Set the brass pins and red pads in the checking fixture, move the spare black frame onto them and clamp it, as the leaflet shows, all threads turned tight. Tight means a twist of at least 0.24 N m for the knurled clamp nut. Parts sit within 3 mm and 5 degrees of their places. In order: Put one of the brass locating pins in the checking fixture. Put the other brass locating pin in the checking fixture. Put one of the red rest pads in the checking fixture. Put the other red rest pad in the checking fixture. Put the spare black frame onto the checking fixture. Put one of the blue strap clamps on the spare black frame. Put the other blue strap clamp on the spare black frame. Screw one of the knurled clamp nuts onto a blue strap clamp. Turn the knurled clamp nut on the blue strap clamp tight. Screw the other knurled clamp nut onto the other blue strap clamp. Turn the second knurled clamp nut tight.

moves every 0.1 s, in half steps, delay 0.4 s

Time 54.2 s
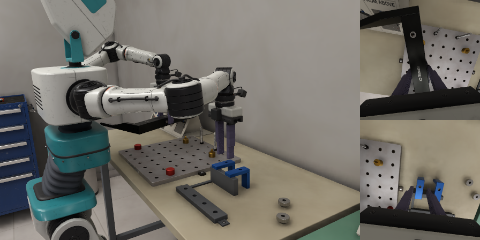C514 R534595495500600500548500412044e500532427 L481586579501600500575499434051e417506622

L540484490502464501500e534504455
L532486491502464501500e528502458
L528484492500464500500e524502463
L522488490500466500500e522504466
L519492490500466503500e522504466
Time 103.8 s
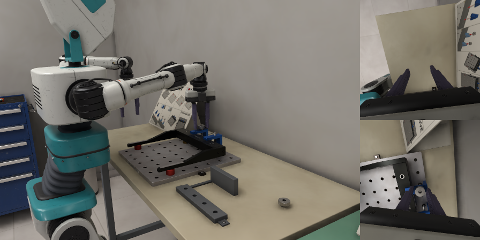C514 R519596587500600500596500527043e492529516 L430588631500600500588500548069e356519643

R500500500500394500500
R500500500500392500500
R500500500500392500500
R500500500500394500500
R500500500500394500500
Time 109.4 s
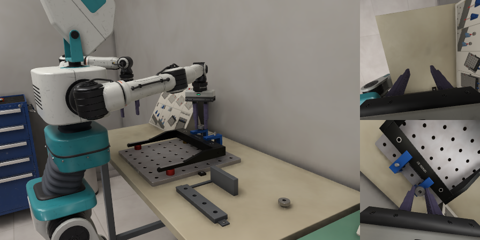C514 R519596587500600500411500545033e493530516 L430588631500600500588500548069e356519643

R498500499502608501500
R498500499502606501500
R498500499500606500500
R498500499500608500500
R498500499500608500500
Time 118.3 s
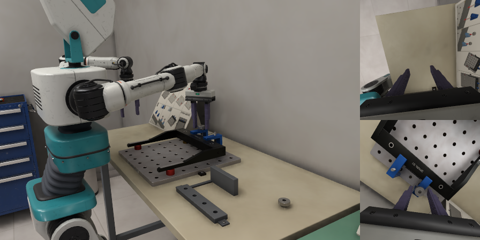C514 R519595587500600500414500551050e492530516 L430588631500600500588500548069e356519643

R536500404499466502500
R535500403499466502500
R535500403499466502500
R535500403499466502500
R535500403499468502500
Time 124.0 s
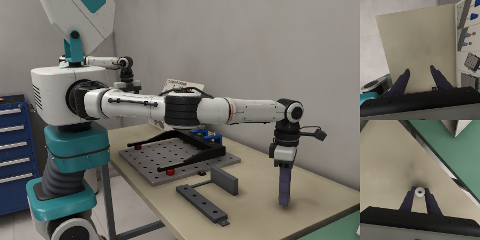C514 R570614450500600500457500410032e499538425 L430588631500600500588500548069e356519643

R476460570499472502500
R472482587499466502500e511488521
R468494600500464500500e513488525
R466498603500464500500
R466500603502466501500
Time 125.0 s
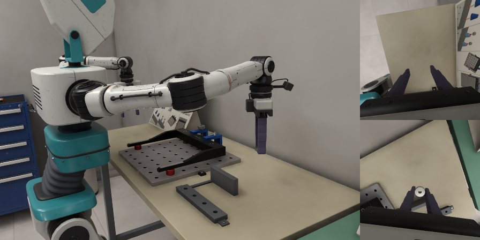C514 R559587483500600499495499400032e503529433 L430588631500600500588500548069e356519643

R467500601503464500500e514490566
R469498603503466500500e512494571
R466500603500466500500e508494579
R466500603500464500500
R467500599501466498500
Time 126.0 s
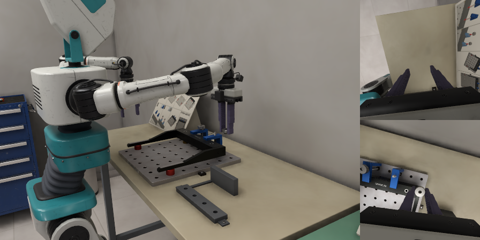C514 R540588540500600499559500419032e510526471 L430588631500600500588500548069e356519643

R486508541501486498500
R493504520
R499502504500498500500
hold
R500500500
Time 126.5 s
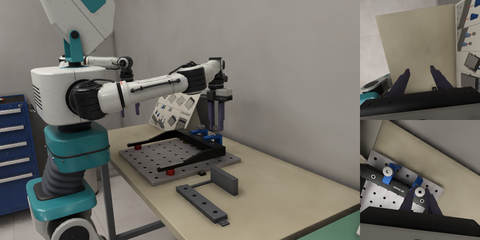C514 R533591560500600500576500435032e507528490 L430588631500600500588500548069e356519643

R500500500
R500506500
R500514500
R500518500
R500516500
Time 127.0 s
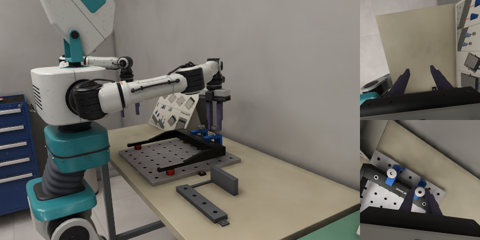C514 R532592563500600500578500438032e506529493 L430588631500600500588500548069e356519643

R500510500
hold
hold
R500502500500546500500
R500502500500590500500
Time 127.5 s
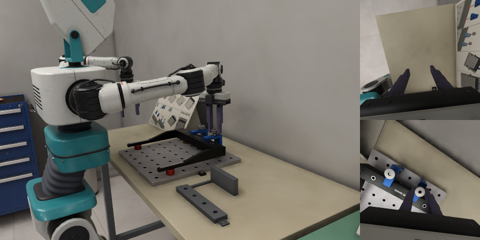C514 R532595563500600500578500438032e506530492 L430588631500600500588500548069e356519643

R500502500500604500500
R500502500500606500500
R500502500500606500500
R500502500500606500500
R500502500500606500500e500494500
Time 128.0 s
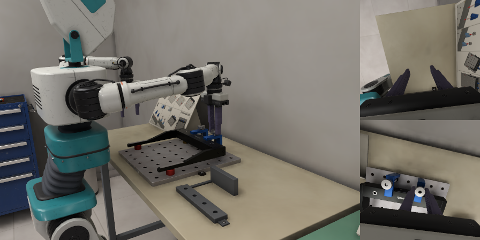C514 R532595563500600500544500410032e506530492 L430588631500600500588500548069e356519643

R500502500500606500500
R500502500500606500500
R500502500500606500500
R502502501500606500500
R502502501500604500500
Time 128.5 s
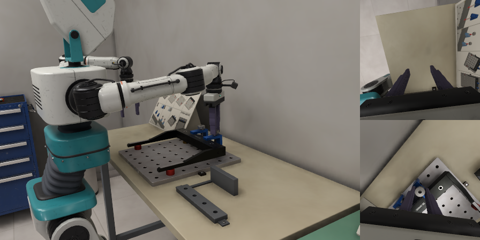C514 R532595563500600500447500415032e506529492 L430588631500600500588500548069e356519643

R502502501500604500500
R502502501500606500500e497488500
R502502501500606500500
R502502501498606499500
R502502501500606500500
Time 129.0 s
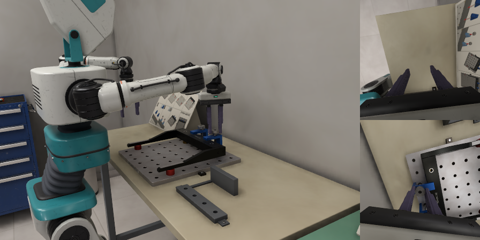C514 R532595563500600500400500499032e506529492 L430588631500600500588500548069e356518643

R502502501501606498500
R502502501498606499500
R502502501500606500500
R502502501500606500500
R502502501500606500500
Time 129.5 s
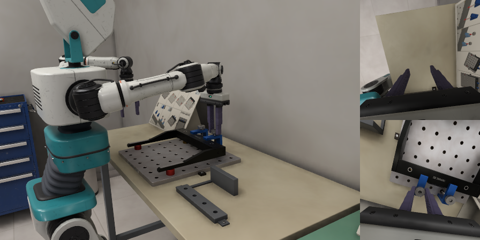C514 R532596563500600500447500585032e506527492 L430588631500600500588500548069e356519643

R502502501500606500500
R502502501500606500500
R502502501500606500500
R500502500500606500500
R500502500500606500500
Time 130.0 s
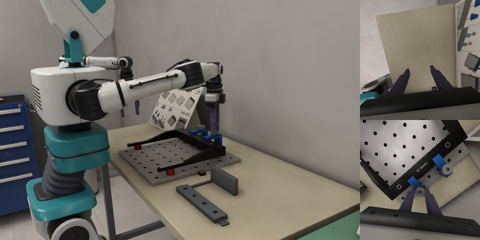C514 R532596563500600500544500590032e505525492 L430588631500600500588500548069e356519643

R500504500500598500511
R500502500500560500500
R500502500500522500500
hold
hold
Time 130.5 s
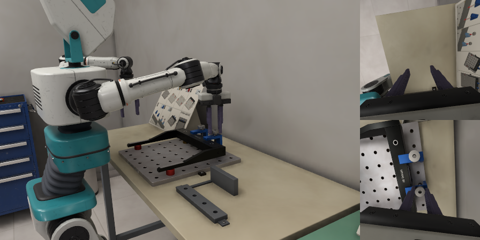C514 R532596563500600500599500511032e505524493 L430588631500600500588500548069e356519643

hold
hold
hold
R500500500500454500500
R500500500500408500500
R500500500500394500500
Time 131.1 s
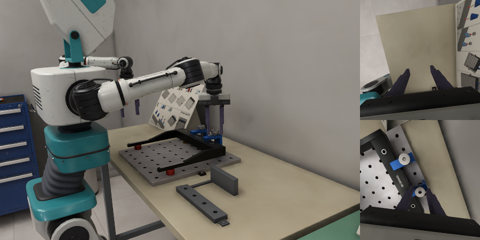C514 R532596563500600500600500492043e505524492 L430588631500600500588500548069e356519643

R500500500498392499500
R500500500498392499500
R500500500500392500500
R503500500500394500500e500500500
R500500500500394500500
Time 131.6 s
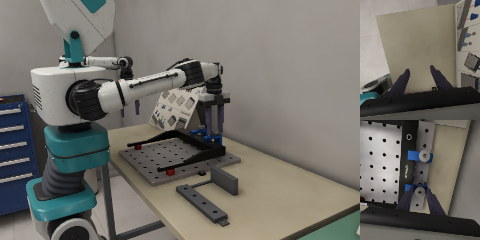C514 R532596563500600500584500554043e505525492 L430588631500600500588500548069e356519643

R499500502500392500500
R500500500500392500500
R500500500500394500500
R500500500500394500500
R500500500500392500500
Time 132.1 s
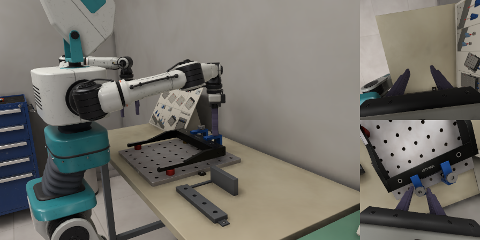C514 R532596563500600500496500600043e506526492 L430588631500600500588500548069e356519643

R500500500500392500500
R500500500500394500500
R500500500500394500500
R500500500500392500500
R500500500500392500500
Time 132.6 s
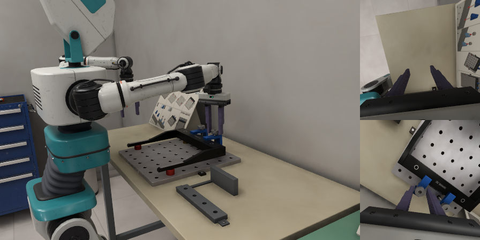C514 R532596563500600500412500548043e506528492 L430588631500600500588500548069e356519643

R500500500500394500500
R500500500500394500500
R500500500498392499500
R500500500498392499500
R499500502499392502500
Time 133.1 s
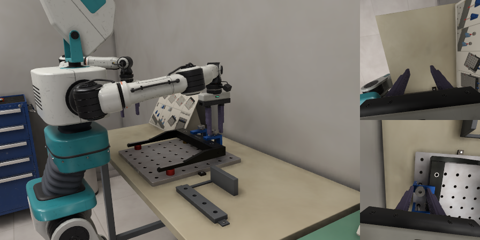C514 R532596563500600500413500450043e506529492 L430588631500600500588500548069e356519643

R500500500499394502500
R500500500500394500500e500496500
R500500500500392500500
R500500500500392500500
R500500500500400500500
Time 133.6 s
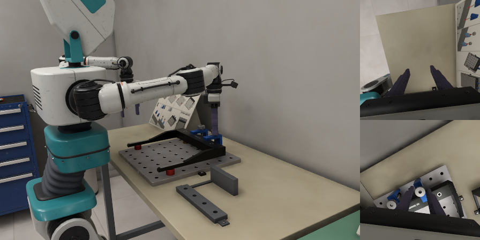C514 R532596563500600500498500400043e506530492 L430588631500600500588500548069e356519643

R500500500500438500500
R500500500
hold
R500500500500500500460
R500500500500500500460
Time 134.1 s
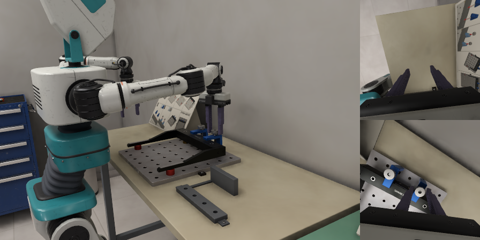C514 R532596563500600500581500441043e506530492 L430588631500600500588500548069e356519643

R500500500500502500460
R500500500500502500460
hold
hold
hold
hold
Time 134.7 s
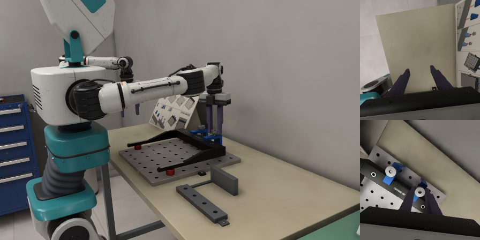C514 R532596563500600500583500444032e506531492 L430588631500600500588500548069e356519643

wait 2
R500500500500544500500
R500500500500590500500
R500500500500606500500
R500500500500608500500
R500500500500608500500
R500500500500606500500
R500500500500606500500
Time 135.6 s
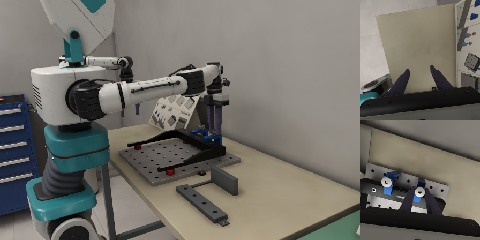C514 R532596563500600500551500414032e506530492 L430588631500600500588500548069e356519643

R500500500500608500500
R499500502500608500500e499492502
R499500502500608500500
R499500502500608500500
R500500503500606500500
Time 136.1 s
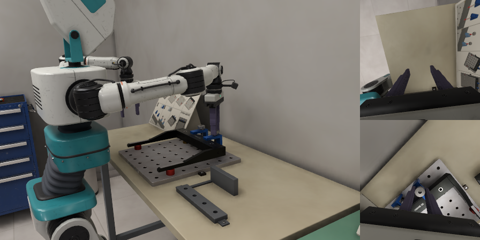C514 R532596563500600500453500412032e506530492 L430588631500600500588500548069e356519643

R500500503500606500500
R500500503500608500500
R502500501500608500500
R502500501500608500500
R502500501501608498500e500488500
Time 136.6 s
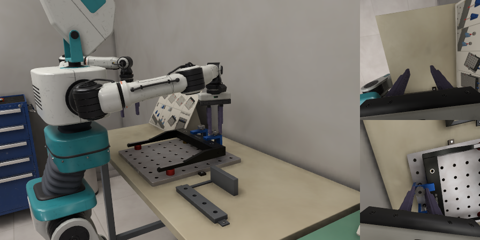C514 R532596562500600500400500495032e506529492 L430588631500600500588500548069e356519643

R502500501501608498500
R502500501500606500500
R502500501500606500500
R502500501500608500500
R502500501500608500500
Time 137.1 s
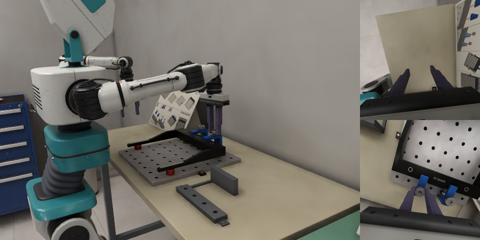C514 R532596563500600500445500583032e506527492 L430588631500600500588500548069e356519643

R503500500500608500500
R503500500500608500500
R503500500498608499500
R503500500498606499500
R501500498500606500500e497488500
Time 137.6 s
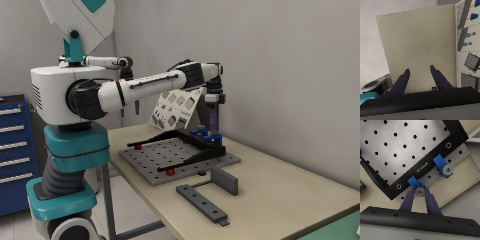C514 R532596563500600500543500590032e506526492 L430588631500600500588500548069e356519643

R501500498500600500511
R501500498500562500500
R500500500500522500500
hold
hold
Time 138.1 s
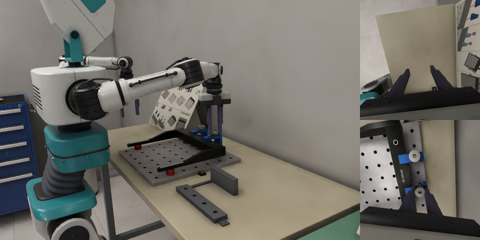C514 R532596563500600500599500511032e505524493 L430588631500600500588500548069e356519643

hold
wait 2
R500500500500454500500
R500500500500408500500
R501500498500394500500
R500500500500394500500
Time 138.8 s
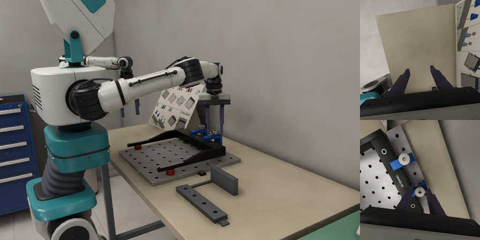C514 R532596563500600500600500493043e505523493 L430588631500600500588500548069e356519643

R500502500500392500500
R500500500500392500500
R500500500500394500500
R500500500500394500500
R500500500500392500500
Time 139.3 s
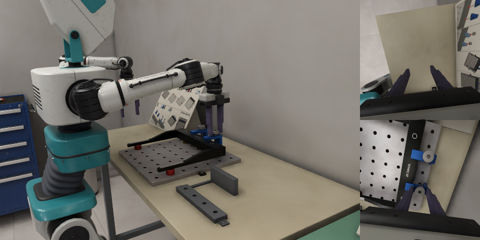C514 R532596563500600500578500563043e505525493 L430588631500600500588500548069e356519643

R500500500500392500500
R500500500500394500500
R500500500500394500500
R500500500500392500500
R500500500500392500500
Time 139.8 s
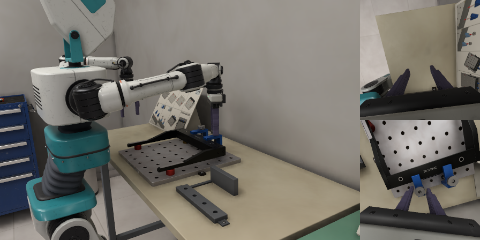C514 R532596563500600500486500599043e506527493 L430588631500600500588500548069e356519643

R500500500500394500500
R500500500502394501500
R500500500502392501500
R500500500500392500500e500496503
R500500500498394499500
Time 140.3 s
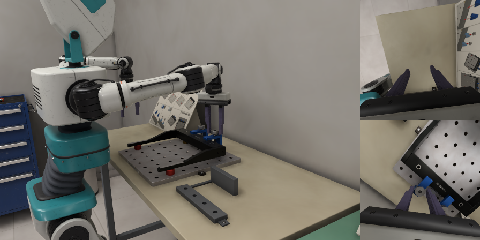C514 R532596563500600500408500539043e506528493 L430588631500600500588500548069e356519643

R500500500500394500500
R500502500500392500500
R500500500500392500500
R500500500500392500500
R500500500500394500500
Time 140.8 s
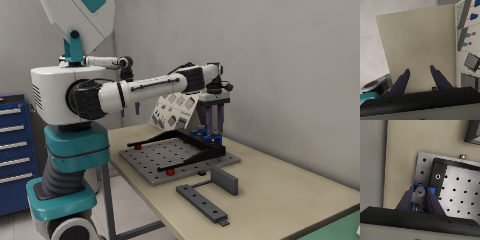C514 R532596563500600500419500442043e506529492 L430588631500600500588500548069e356518643

R500500500500394500500
R500500500500392500500
R500500500498392499500
R500500500498402499500
R499500502500440500500
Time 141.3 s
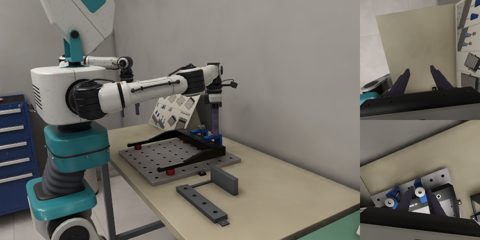C514 R532596563500600500508500400043e506530492 L430588631500600500588500548069e356519643

R500500500500478500500
hold
R500500500500500500460
R500500500500502500460
R500500500500502500460
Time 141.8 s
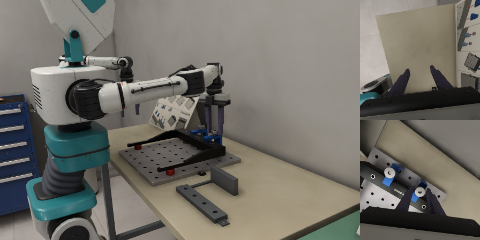C514 R532596563500600500582500443043e506531492 L430588631500600500588500548069e356519643

hold
R500500500500500500467
hold
hold
hold
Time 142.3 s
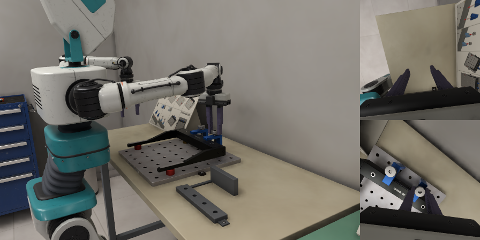C514 R532596563500600500583500444032e506531492 L430588631500600500588500548069e356519643

R500500500500546500500
R500500500500590500500
R500500500500606500500
R500500500500608500500
R500500500500606500500
R500500500500606500500e499492502
R500500500500608500500
R500500500500608500500
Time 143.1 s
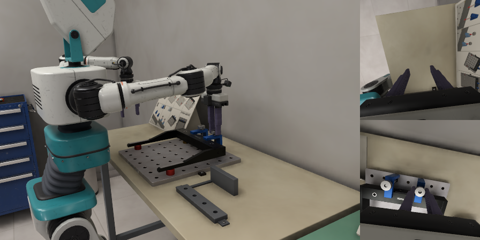C514 R532596563500600500541500409032e506531492 L430588631500600500588500548069e356519643

R500500500500608500500
R500500500500608500500
R500500500500606500500
R502500501500606500500
R502500501500608500500
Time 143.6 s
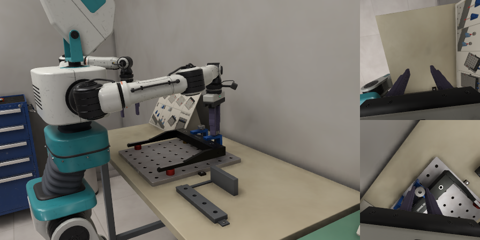C514 R532596563500600500444500417032e506530492 L430588631500600500588500548069e356519643

R502500501501608498500
R502500501501608498500e500490500
R502500501500608500500
R502500501500606500500
R502500501500606500500
